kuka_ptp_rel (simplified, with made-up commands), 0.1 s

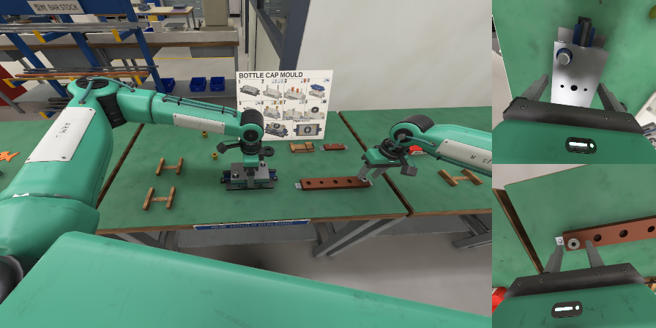R joints 99 62 -109 104 -90 77 -151, 563 -370 55, 1 -1 -100, -22 98 -1, 46. L joints 93 28 -102 111 89 -79 5, 502 65 57, 0 1 -100, 98 22 0, 100. Torso joints 612. Camera 132 12 549, 63 11 -77, 17 -98 0

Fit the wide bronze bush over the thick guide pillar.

L: PTP_REL {A1 1.11, A2 0.45, A3 1.13, A4 0.08, A5 1.51, A6 -1.24, A7 -0.54}
